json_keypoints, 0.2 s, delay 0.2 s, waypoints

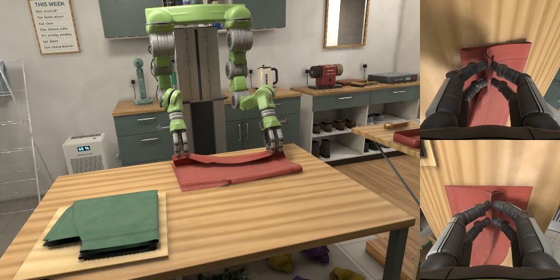R 411 -186 64, 47 0 -88, -88 -3 -47, 0, tips 18 -4 148, 18 12 147, -18 10 147, -18 -6 148. L 491 210 50, 46 0 -89, 89 0 46, 1, tips 18 7 146, 18 -10 145, -18 -9 146, -18 7 147. Base. Camera 1549 -278 488, -93 18 -31, 21 98 -7
{"right": {"points": [354.4, -185.9, 170.0, 419.9, -185.6, 68.9, 402.3, -186.1, 59.5], "thumb": [18.2, -3.8, 147.6], "index": [18.4, 11.9, 147.2], "middle": [-18.4, 10.2, 147.4], "ring": [-18.4, -5.7, 147.6]}, "left": {"points": [436.3, 210.6, 156.5, 500.8, 210.2, 54.7, 482.2, 210.1, 45.1], "thumb": [18.1, 6.5, 146.1], "index": [18.4, -10.4, 145.3], "middle": [-18.4, -8.9, 146.2], "ring": [-18.4, 7.2, 147.2]}, "base": [0.0, 0.0, 0.000]}

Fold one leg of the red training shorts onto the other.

{"right": {"points": [341.2, -186.9, 149.5, 406.7, -187.1, 48.4, 389.1, -187.4, 39.0], "thumb": [18.4, 22.5, 131.8], "index": [18.4, -24.6, 125.4], "middle": [-18.4, -25.2, 125.0], "ring": [-18.4, 28.0, 124.9]}, "left": {"points": [431.6, 210.6, 145.4, 496.1, 210.0, 43.8, 478.4, 209.9, 34.5], "thumb": [18.7, -15.9, 132.6], "index": [18.4, 21.2, 127.1], "middle": [-18.4, 24.3, 125.7], "ring": [-18.4, -28.0, 124.4]}, "base": [-0.2, 0.0, 0.000]}
